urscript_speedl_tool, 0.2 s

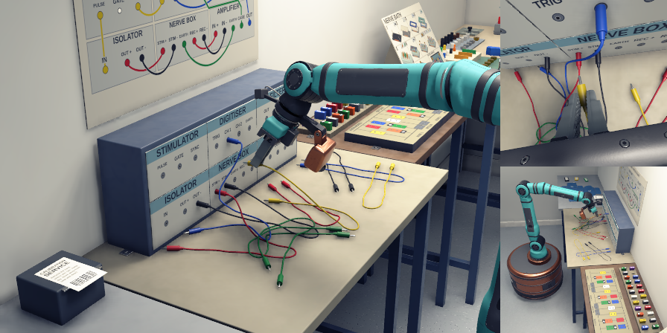R 8 612 1526, -50 86 8, 38 13 92, 10. Camera 760, -1 38 93, 100 2 0

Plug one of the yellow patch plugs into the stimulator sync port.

speedl(in_tool([0.102, -0.239, 0.043, 0.42, 0.11, 0.66]), a=5)
rq_move(255)
